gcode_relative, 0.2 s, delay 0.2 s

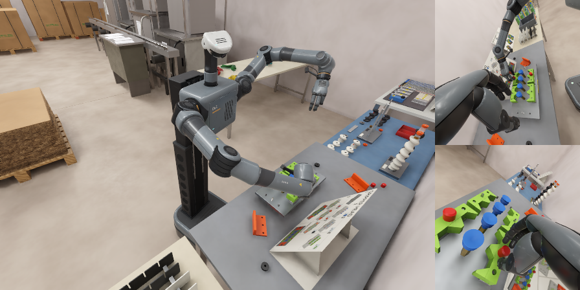R 583 47 130, -3 0 -100, 21 98 0, 30, tips 17 23 123, 26 70 125, 6 70 124, -13 41 62. L 451 378 410, 0 0 -100, -34 94 0, 47, tips 17 -15 124, 26 -78 124, 6 -78 125, -13 -40 66. Base. Camera 661 -733 898, -48 63 -61, 78 62 2

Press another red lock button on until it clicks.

T1 G91 G1 X-6.5 Y-19.3 Z31.6 A0.0 B0.0 C0.7 S29.7
T2 G91 G1 X0.0 Y0.0 Z0.0 A0.0 B0.0 C0.0 S46.7
